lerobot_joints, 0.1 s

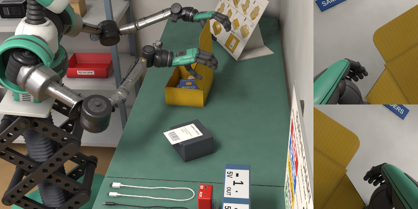R joints 72 30 -68 102 -7 -71 79, 668 -50 197, 67 2 -74, 74 -9 67, 60, tips 10 8 124, 21 84 125, 4 84 125, -12 85 121, -28 86 109. L joints 56 35 -19 70 82 -38 -34, 749 275 195, 56 -37 -74, -70 27 -66, 60, tips 10 -9 124, 21 -84 125, 4 -84 125, -12 -84 121, -28 -86 109. Torso joints 202. Base. Camera 581 -1538 982, -6 85 -53, 100 2 -8
{"right_j1.pos": 71.9, "right_j2.pos": 30.1, "right_j3.pos": -68.5, "right_j4.pos": 102.4, "right_j5.pos": -7.0, "right_j6.pos": -70.6, "right_j7.pos": 78.7, "right_grip.pos": 63, "right_thumb_x.pos": 9.5, "right_thumb_y.pos": 8.4, "right_thumb_z.pos": 124.0, "right_index_x.pos": 20.6, "right_index_y.pos": 83.7, "right_index_z.pos": 125.4, "right_middle_x.pos": 3.9, "right_middle_y.pos": 84.1, "right_middle_z.pos": 125.1, "right_ring_x.pos": -12.3, "right_ring_y.pos": 84.6, "right_ring_z.pos": 121.5, "right_little_x.pos": -27.6, "right_little_y.pos": 86.4, "right_little_z.pos": 109.2, "left_j1.pos": 55.7, "left_j2.pos": 35.4, "left_j3.pos": -18.5, "left_j4.pos": 69.6, "left_j5.pos": 81.8, "left_j6.pos": -38.5, "left_j7.pos": -33.9, "left_grip.pos": 63, "left_thumb_x.pos": 10.0, "left_thumb_y.pos": -8.8, "left_thumb_z.pos": 123.6, "left_index_x.pos": 20.8, "left_index_y.pos": -83.9, "left_index_z.pos": 125.4, "left_middle_x.pos": 3.8, "left_middle_y.pos": -84.2, "left_middle_z.pos": 125.1, "left_ring_x.pos": -12.2, "left_ring_y.pos": -84.4, "left_ring_z.pos": 121.4, "left_little_x.pos": -27.7, "left_little_y.pos": -86.3, "left_little_z.pos": 109.2, "t1.pos": 202.4, "forward.pos": 0.0, "left.pos": 0.0, "turn_left.pos": 0.0}

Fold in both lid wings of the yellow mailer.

{"right_j1.pos": 72.7, "right_j2.pos": 28.4, "right_j3.pos": -70.3, "right_j4.pos": 103.5, "right_j5.pos": -7.6, "right_j6.pos": -73.7, "right_j7.pos": 80.2, "right_grip.pos": 61, "right_thumb_x.pos": 21.8, "right_thumb_y.pos": 11.0, "right_thumb_z.pos": 125.0, "right_index_x.pos": 20.6, "right_index_y.pos": 83.5, "right_index_z.pos": 125.4, "right_middle_x.pos": 3.8, "right_middle_y.pos": 83.9, "right_middle_z.pos": 125.1, "right_ring_x.pos": -12.3, "right_ring_y.pos": 84.7, "right_ring_z.pos": 121.4, "right_little_x.pos": -27.6, "right_little_y.pos": 86.5, "right_little_z.pos": 108.9, "left_j1.pos": 52.3, "left_j2.pos": 37.5, "left_j3.pos": -18.4, "left_j4.pos": 75.8, "left_j5.pos": 79.5, "left_j6.pos": -37.4, "left_j7.pos": -28.3, "left_grip.pos": 62, "left_thumb_x.pos": 20.3, "left_thumb_y.pos": -10.1, "left_thumb_z.pos": 124.7, "left_index_x.pos": 20.8, "left_index_y.pos": -84.4, "left_index_z.pos": 125.4, "left_middle_x.pos": 3.8, "left_middle_y.pos": -84.3, "left_middle_z.pos": 125.1, "left_ring_x.pos": -12.3, "left_ring_y.pos": -85.0, "left_ring_z.pos": 121.4, "left_little_x.pos": -27.8, "left_little_y.pos": -86.1, "left_little_z.pos": 109.6, "t1.pos": 201.4, "forward.pos": 0.0, "left.pos": 0.0, "turn_left.pos": 0.0}
